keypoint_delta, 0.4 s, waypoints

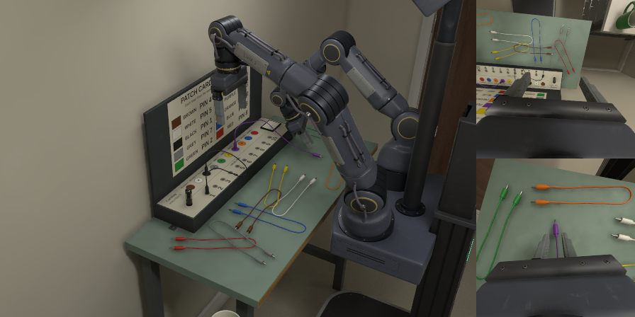R 274 1054 1775, 51 85 -13, -24 -1 -97, 24. L -17 677 1308, 6 100 -3, -52 1 -85, 100. Base. Camera 1110, 0 53 85, 100 0 0

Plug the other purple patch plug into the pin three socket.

R521537491499500501502502509 L500500500 B500500500
